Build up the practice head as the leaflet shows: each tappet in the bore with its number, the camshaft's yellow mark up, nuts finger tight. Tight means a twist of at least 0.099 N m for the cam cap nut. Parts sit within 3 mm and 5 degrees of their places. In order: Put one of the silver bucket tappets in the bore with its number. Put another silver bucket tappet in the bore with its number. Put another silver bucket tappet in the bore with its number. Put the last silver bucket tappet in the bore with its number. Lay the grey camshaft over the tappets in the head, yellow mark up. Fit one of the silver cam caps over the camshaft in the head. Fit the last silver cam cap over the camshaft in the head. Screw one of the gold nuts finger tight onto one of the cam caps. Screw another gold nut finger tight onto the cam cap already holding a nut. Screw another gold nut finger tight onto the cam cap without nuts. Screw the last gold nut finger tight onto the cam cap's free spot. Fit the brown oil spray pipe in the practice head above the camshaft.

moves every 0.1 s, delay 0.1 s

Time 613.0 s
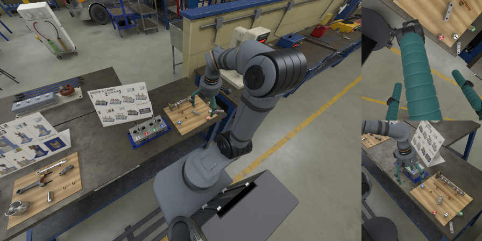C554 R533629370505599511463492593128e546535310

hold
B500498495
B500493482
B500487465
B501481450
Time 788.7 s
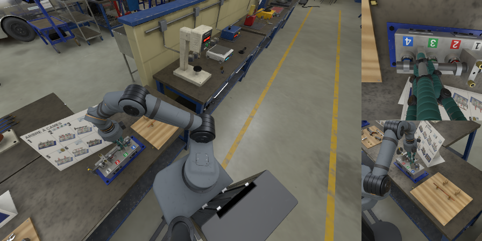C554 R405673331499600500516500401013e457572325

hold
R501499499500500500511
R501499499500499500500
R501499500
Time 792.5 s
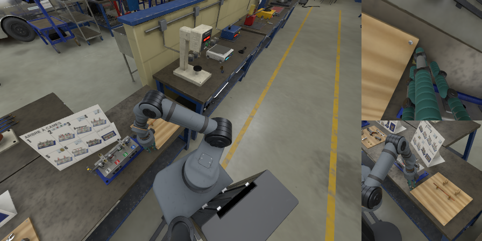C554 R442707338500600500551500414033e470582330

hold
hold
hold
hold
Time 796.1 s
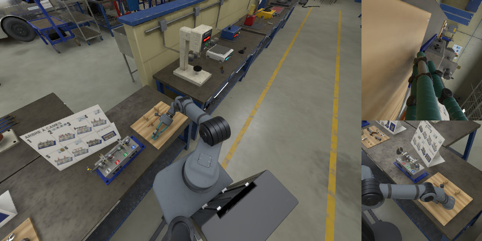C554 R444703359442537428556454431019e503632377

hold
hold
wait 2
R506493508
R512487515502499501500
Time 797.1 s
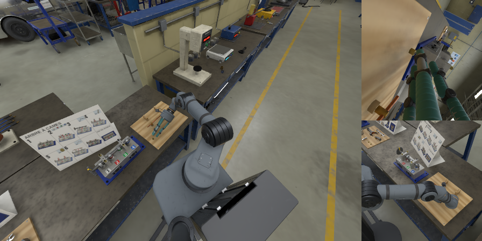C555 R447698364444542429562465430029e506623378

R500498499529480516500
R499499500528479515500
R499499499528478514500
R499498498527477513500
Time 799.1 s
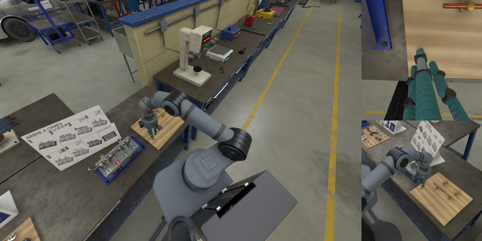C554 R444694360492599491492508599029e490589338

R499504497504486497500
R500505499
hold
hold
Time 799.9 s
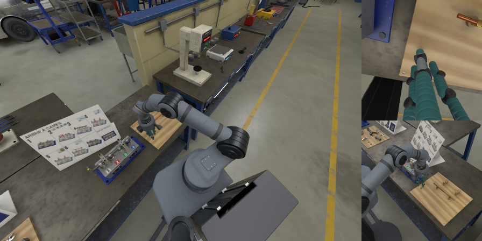C554 R443694359500600500464500593029e487588335

R499520499
R499517500
R500515500
R500512500500500501471
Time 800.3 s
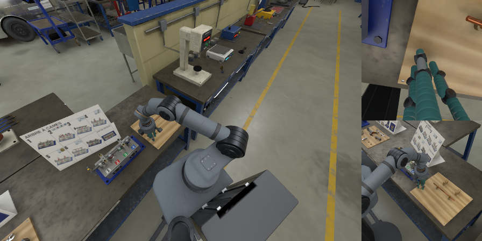C554 R443702358500600500463500593029e485593336

R500507500500501501500
R500503500500502500500
hold
hold
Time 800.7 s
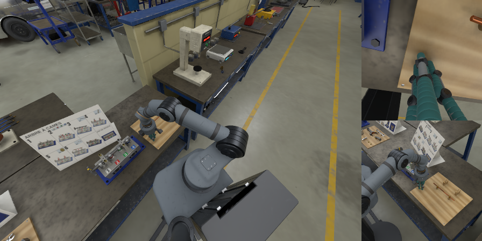C554 R443705358500600500464500593013e485596336

R500500500
hold
R500498500
R500489500
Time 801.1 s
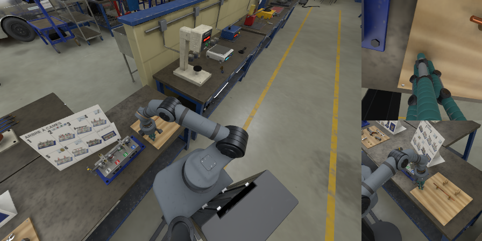C554 R443705358500600500464500593011e484596336

R499478499
R493468497
R487463495500497500500e500480494
R480466493500482500500
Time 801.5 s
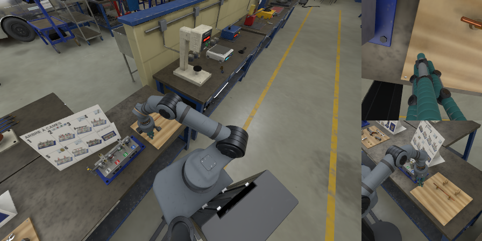C554 R441694358499600501464499593011e485590335

R474472491500466499500
R467474488500459499500
R462474486500460499500
R460472485500460500500e472492498
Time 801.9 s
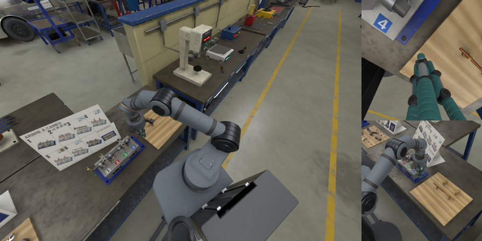C554 R431683354499600500429499571011e480583334

R460471485500460500500e472493497
R461472485500460500500
R461473485500461500500
R461473485500461500500
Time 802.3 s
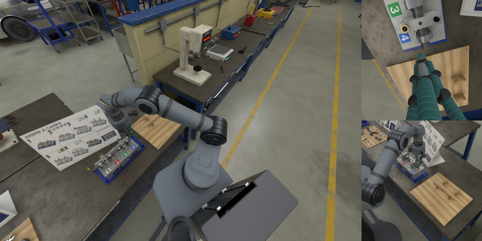C554 R412669347500600500401500511011e467579333

R462474485500463500500
R468485488500468501500e473501495
R475498490500474501500e479507495
R486510495500485501500
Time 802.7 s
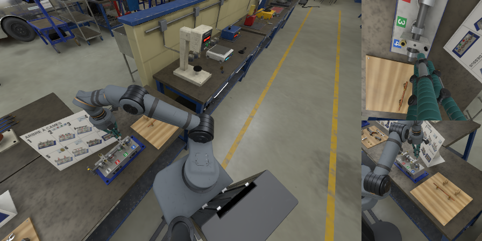C554 R397661341501600500408500460011e455576331

R495516498
R499513500500499501500
R501508500
hold
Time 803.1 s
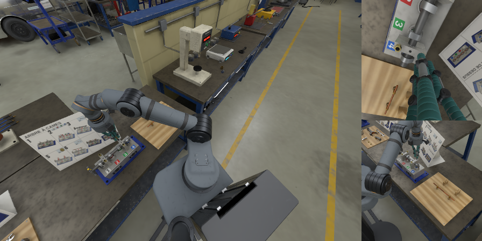C554 R394665340500600500412500452011e450579330

R500501500
hold
hold
R500503500
R500505501
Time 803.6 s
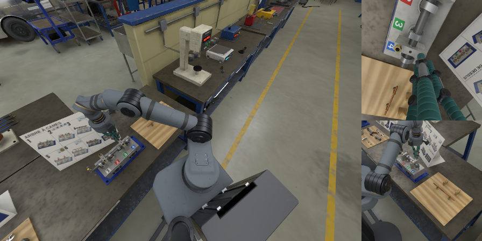C554 R394666340500600500412500452011e451580330

R500507501
R500507500
R500507500
R500507500
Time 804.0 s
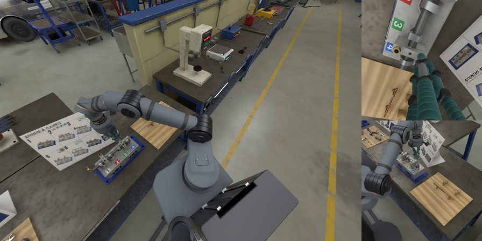C554 R394669340500600500412500452011e450581330

R500506500
R500505501501500500500
R500504500
hold
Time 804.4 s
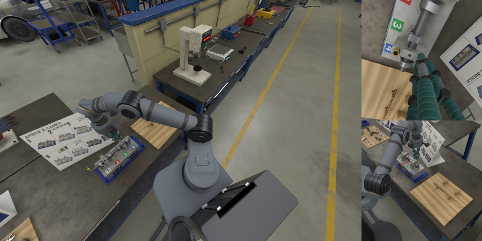C554 R394671340499600500412500452011e450582330

hold
R500504500500523500504
R500504500500546500500e502508500
R500504500500554499500e501512500
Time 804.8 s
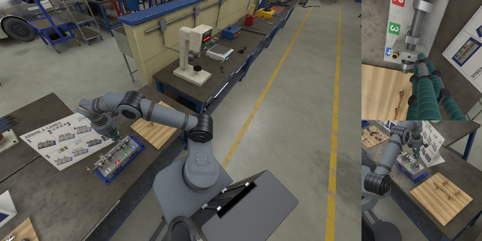C554 R394671340499600500407499464012e450583330

R500504500499555499500
R500504500499555500500
R500504500500555500500
R500504500500555500500e502510500
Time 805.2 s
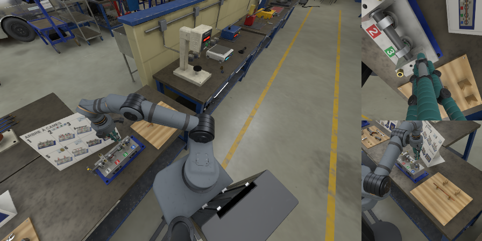C554 R394671340499600500410499543012e451586330

R500504500500556500500e502511500
R500504500500555500500e501510500
R500504500499555500500
R500504500499555500500
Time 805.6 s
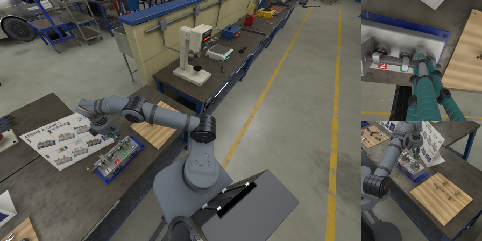C554 R394670340499600501470499595012e451589330

R500504500500556500500
R500504500500556499500
R500504500500555500500
R500504500500555500500
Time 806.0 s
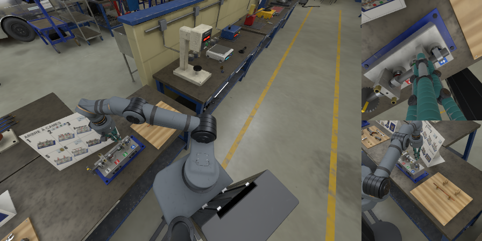C554 R394670340500600500559500581012e451591330

R500503500500555500500
R500503500499555500500
R500503500500555500500
R500503500500556500500
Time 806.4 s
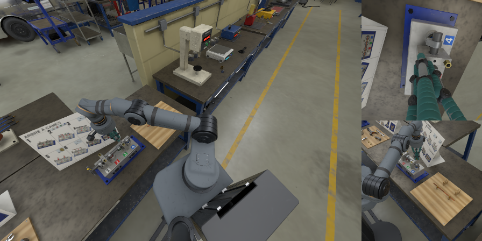C554 R394670340499600500599501512012e452593330

R500503500500555500500
R500503500500556500500
R500503500500556500500
R500503500500555500500
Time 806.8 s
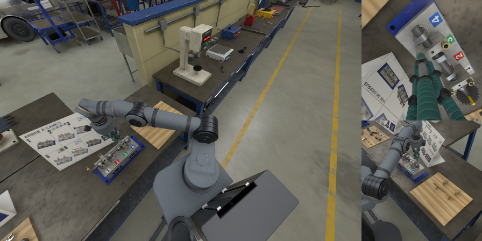C554 R394670340499600500583501444012e452596330

R500503500500556500500
R500503500499556500500
R500503500499552500500
R500503500500532499500e499502501
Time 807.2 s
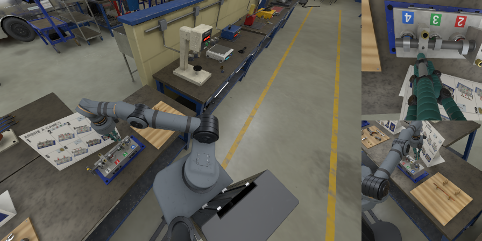C554 R394670340499600500515500401012e452600330

R500503500500512499500
hold
hold
R500504500500499500510
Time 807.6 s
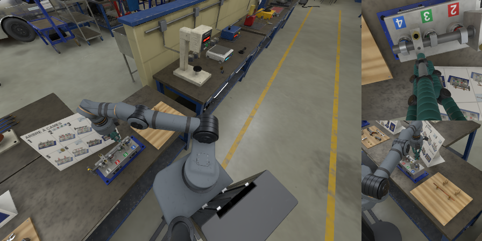C554 R394672340499600500486500401012e452602330

R500504500500494500507
R500504500500475499500
R500500500500456500500
R500499500500447500500
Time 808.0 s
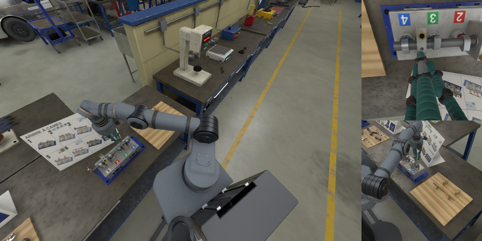C554 R394673340500600500512500401019e452601330

R501499500500445500500
R500500500500445500500
R499500500500445500500e500494499
R500500500499445500500
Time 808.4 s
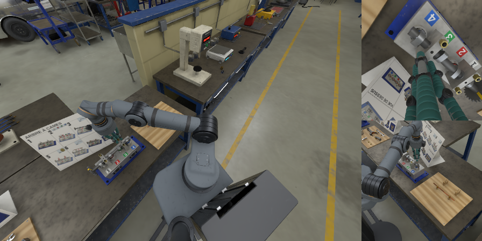C554 R394673340500600500574500433019e452596330

R500500500499445500500
R500500501500445501500
R500500500500444501500
R500499500500445500500
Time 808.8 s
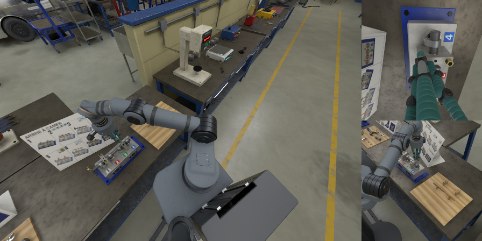C554 R394673340500600500600500510019e452592330

R500500500500446500500e499494500
R500500500500446500500
R500500500500445500500
R500499500500445500500
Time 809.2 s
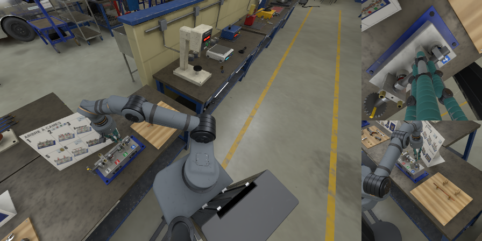C554 R394672340499600500561500579019e452588330

R500500500500445500500e497496501
R500500500500445500500
R500500500500445500500
R500500500500446500500
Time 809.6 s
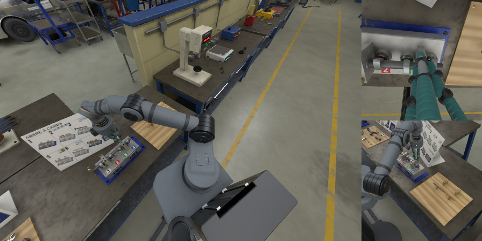C554 R394673340499600500472500596019e451587330

R499500500500445500500e497496500
R500500500500445500500
R500500500500444500500
R500499500500445500500
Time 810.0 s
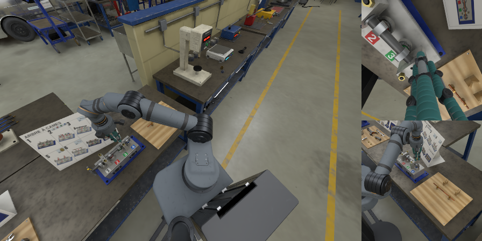C554 R394672340499600500410499544019e450583330

R500500500500447500490e498496500
R500500501501455500500
R501501500501467500500
R500500500500494500500
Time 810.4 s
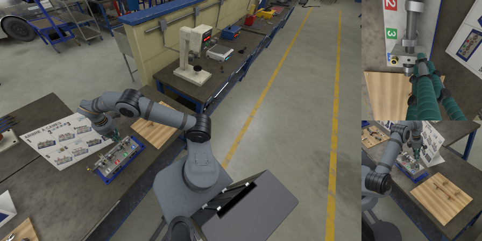C554 R394672340499600500404500474013e449580330

R500500500500521500495
R500500500500540500495e502506500
R500500500500551500504
R500500500500555500500
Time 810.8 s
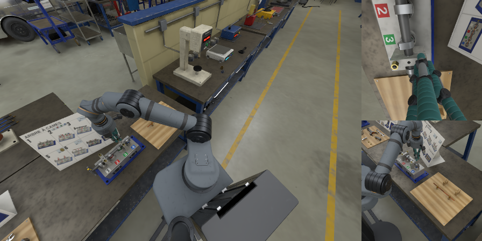C554 R394672340499600500400499510012e450581330

R500500500500555500500
R500500500500555500500e502507500
R500500500500555500500
R500500500500556500500
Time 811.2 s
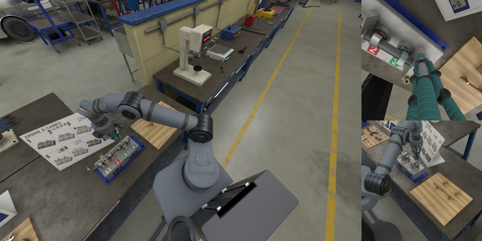C554 R394672340499600500440499580012e450583330

R500500500500555500500
R500500500500555500500
R500500500500555500500
R500500500500556500500e502512501
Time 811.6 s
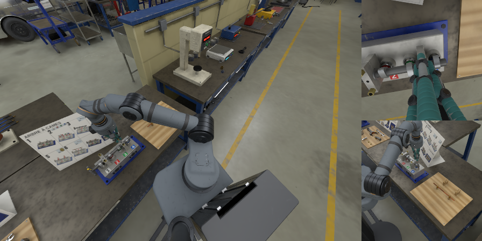C554 R394672340500600501519500598012e451585330

R500500500500555500500
R500500500500555500500
R500499500500555500500
R500499500500556500500e504510501
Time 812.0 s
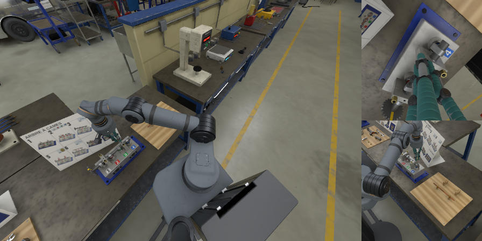C554 R394673340500600500579500561012e451590330

R500499500500555500500
R500499500500555500500
R500499500500555500500
R500499500501555500500
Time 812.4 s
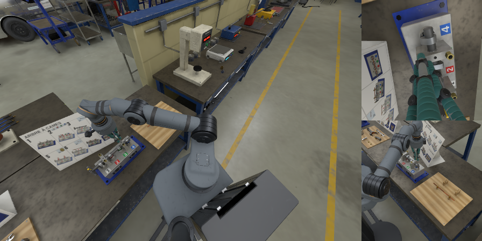C554 R394672340500600500596500472012e452593330

R500499500501554500500
R500499500500554500500
R500499500500555500500
R500499500500555500500
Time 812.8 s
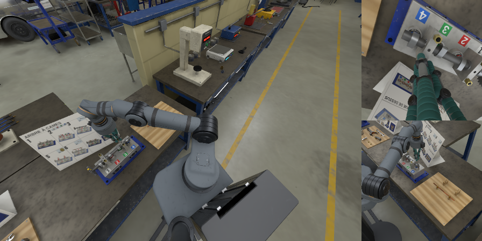C554 R394672340500600500544500410012e452596330

R500499500500551500500
R500499500500532500500
R500499500500512500500
hold
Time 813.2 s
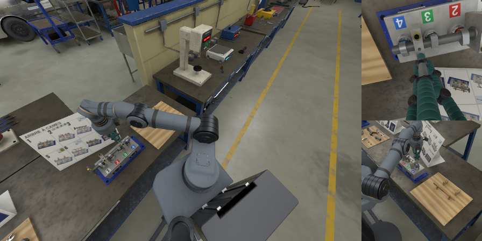C554 R394672340499600500486500401012e453599330

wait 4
R500498500
hold
hold
R500498500500499500510
R500498500500494500507
R500499500500476500500
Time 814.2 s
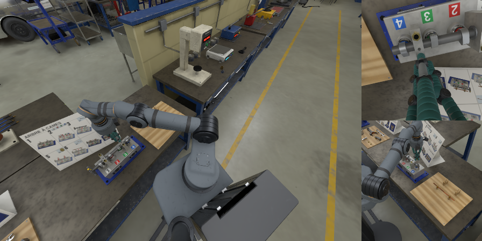C554 R394672340500600500487500401013e452599330

R500501500500456500500
R500500499500447500500
R501500499500445500500
R501500500500444500500
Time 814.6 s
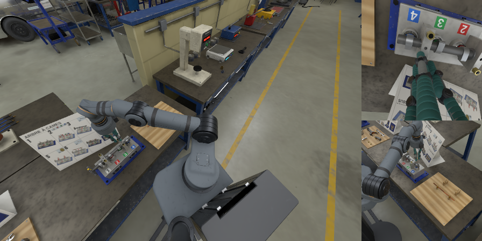C554 R394672340500600500531500405019e452595330

R500500501500444500500
R499500500500445500500e501501501
R500500500500446500500
R501500500500445500500
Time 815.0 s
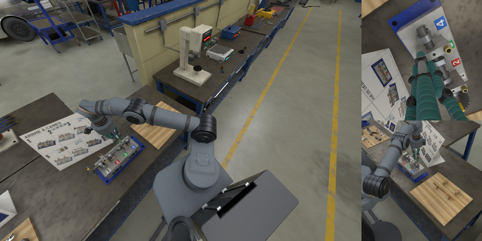C554 R394672340500600500595500468019e452592330

R500499500499445500500e500493501
R500500500500445500500
R500500500500445500500
R500500500500445500500
